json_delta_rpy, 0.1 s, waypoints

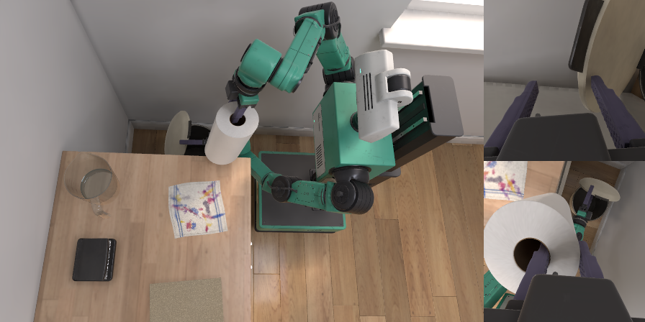R 417 7 1111, 15 2 -99, 21 -98 1, 32. L 563 -99 586, 93 -10 -34, -36 -32 -88, 67. Camera 479 402 1933, -10 -30 -95, -99 -1 10

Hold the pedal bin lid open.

{"right": {"position": {"x": -22.3, "y": 50.3, "z": -9.1}, "rotation": {"roll": -0.7, "pitch": 4.0, "yaw": 4.0}, "grip": 0.36}, "left": {"position": {"x": 0.3, "y": -0.1, "z": 0.0}, "rotation": {"roll": -0.1, "pitch": 0.0, "yaw": 0.1}}}
